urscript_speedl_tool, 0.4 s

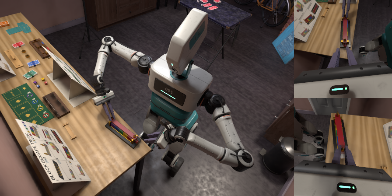R -134 1101 757, 37 79 -49, -80 0 -60, 15. L 94 1023 575, -54 78 32, 50 -1 86, 27. Base. Camera 1192, 6 76 65, 100 -8 0

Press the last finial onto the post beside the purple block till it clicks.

speedl(in_tool([-0.005, 0.000, 0.008, 0.00, 0.00, 0.00]), a=5) # right
rq_move(255) # right
speedl(in_tool([0.000, 0.000, 0.000, 0.00, 0.00, 0.00]), a=5) # left
rq_move(202) # left
set_base([0.000, 0.000, 0.000])
